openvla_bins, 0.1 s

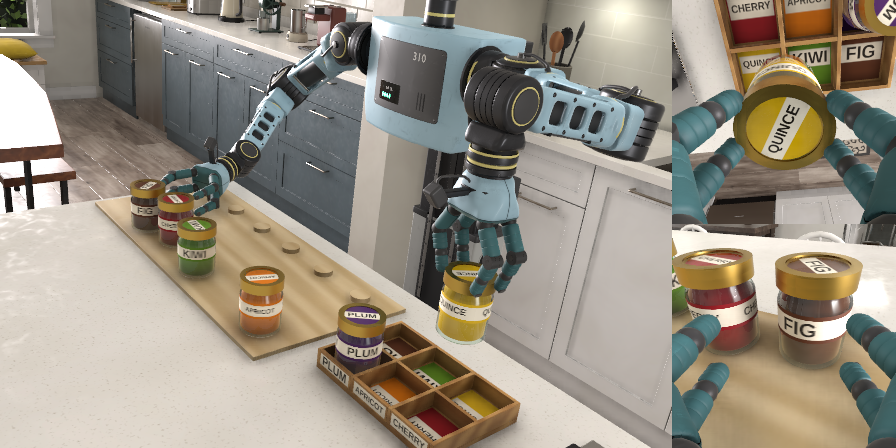R -321 -54 1411, -48 44 -76, -88 -25 41, 79, tips 19 -48 131, 19 47 131, -19 48 131, -19 -48 131. L 172 60 869, -9 92 38, -49 -37 78, 50, tips 19 33 131, 19 -33 131, -19 -35 131, -19 36 131. Base. Camera 576, 9 -92 -38

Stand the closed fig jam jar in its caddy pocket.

127 127 129 128 128 128 180 128 128 128 128 128 128 128 128 128 128 128 128 129 128 128 129 128 126 81 128 128 128 128 128 128 128 128 128 128 128 128 128 128 128
